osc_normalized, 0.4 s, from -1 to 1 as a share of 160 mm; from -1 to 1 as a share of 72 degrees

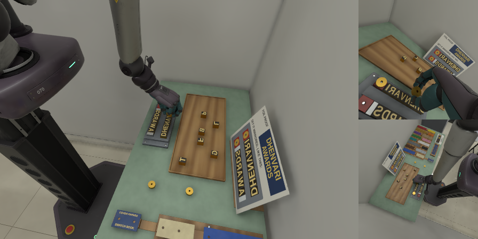R 401 204 94, 0 0 -100, 100 5 0, 20, tips 15 28 125, 24 63 126, 7 64 126, -10 42 57, -22 42 51. Base. Camera 546 -294 610, -14 67 -73, 98 22 1

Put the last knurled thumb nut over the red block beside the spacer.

[-0.289, 0.378, -0.059, 0.000, 0.000, 0.000, 0.90, 0.000, 0.000, 0.000, 0.000, 0.000, 0.000, 0.000, 0.000, 0.000, 0.000, 0.000, 0.007, -0.003, -0.006, 0.003, 0.000, 0.000, 0.000]
